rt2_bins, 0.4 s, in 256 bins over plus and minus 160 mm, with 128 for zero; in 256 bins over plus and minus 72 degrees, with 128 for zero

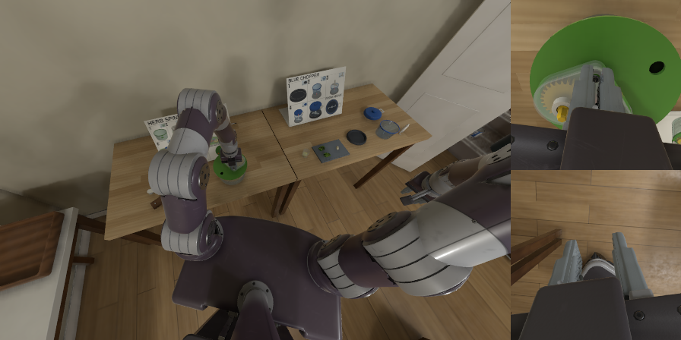R 337 -477 315, 23 -25 -94, -72 -70 1, 34. L 433 211 133, 0 0 -100, -32 95 0, 8. Base. Camera 8 12 871, 50 10 -86, 20 -98 0

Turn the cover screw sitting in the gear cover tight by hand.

0 128 128 128 128 128 128 163 128 128 128 128 128 128 193 128 128 128
